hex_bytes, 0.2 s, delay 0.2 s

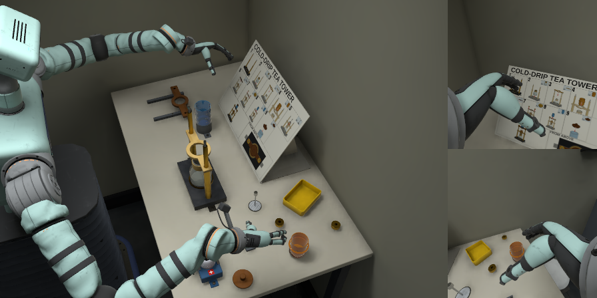R 98 1077 671, 27 64 72, 94 0 -35, 81, tips 13 -10 103, 18 89 104, 3 89 105. L -19 972 1243, 64 64 -43, -56 0 -83, 81, tips 13 11 103, 18 -89 104, 3 -89 105. Base. Camera 2012, -1 75 67, 100 1 0

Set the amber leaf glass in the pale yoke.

75095892D78E7F284C2BE8018007F87FF80A8018008107F3800800800800800800005800800800800800800800800800800800800
